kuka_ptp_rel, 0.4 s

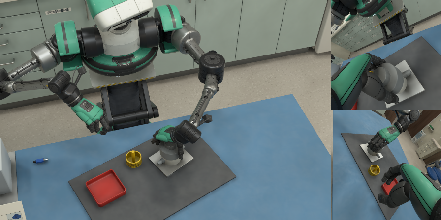R joints 88 67 -53 123 96 -76 5, 450 -157 1029, 1 1 -100, 64 77 1, 33, tips 15 23 125, 24 70 125, 6 71 125, -10 40 66, -21 39 60. L joints 104 20 -88 55 125 -109 -112, 534 91 939, 1 -1 -100, 90 43 0, 87, tips 15 5 124, 21 -101 126, 4 -93 125, -12 -93 122, -28 -99 105. Torso joints 187. Base. Camera 1546 -167 2294, -65 15 -74, 24 97 -1

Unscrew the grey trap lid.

L: PTP_REL {A1 -0.01, A2 -0.03, A3 0.00, A4 -0.05, A5 -0.01, A6 -0.01, A7 -0.02}
L: GRIP(58.1)
L: SET_thumb({thumb_x 0.6, thumb_y -25.8, thumb_z 0.9})
L: SET_index({index_x -0.5, index_y 12.6, index_z 2.6})
L: SET_middle({middle_x -0.1, middle_y 6.8, middle_z -0.4})
L: SET_ring({ring_x 0.0, ring_y -1.0, ring_z 0.0})
L: SET_little({little_x 0.0, little_y 2.8, little_z 0.9})
